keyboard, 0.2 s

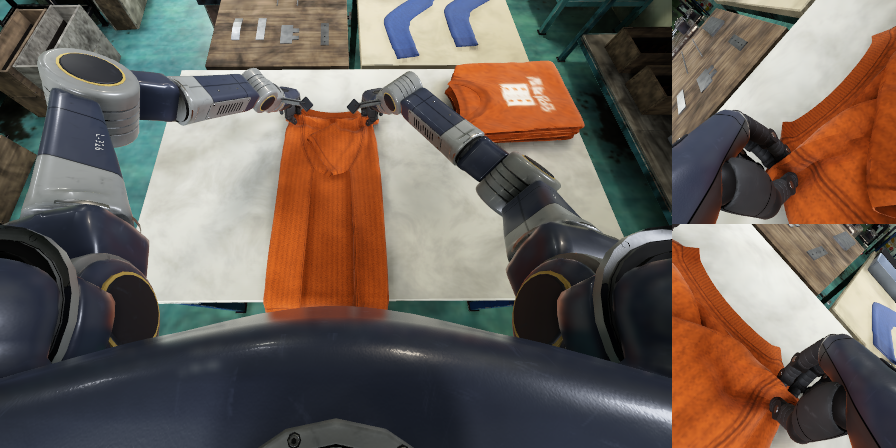R 100 631 580, -1 100 2, -26 -2 96, 2, tips 17 44 122, 22 62 126, 4 60 125, -12 57 123, -27 57 109. L -129 632 586, 0 100 2, -26 2 -97, 1, tips 17 -45 121, 22 -61 125, 4 -61 125, -13 -57 122, -27 -57 109. Base. Head 0 69. Camera 1451, 0 93 36, 100 0 0

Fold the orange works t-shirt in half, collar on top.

R> r10 s3 i2 x2 thumb 0 1 0 L> r10 s4 i2 x1
